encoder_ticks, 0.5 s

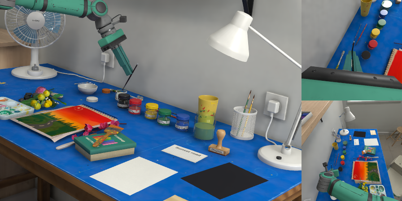R joints 19 81 93 42 70 58 66, 639 -641 131, -10 -52 -85, -88 44 -17, 4. Camera -1322 -628 602, 96 -5 -29, -3 -100 8
2270,2974,3108,2525,2846,2703,2799,4

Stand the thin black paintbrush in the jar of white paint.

2270,2945,3108,2497,2850,2686,2832,0
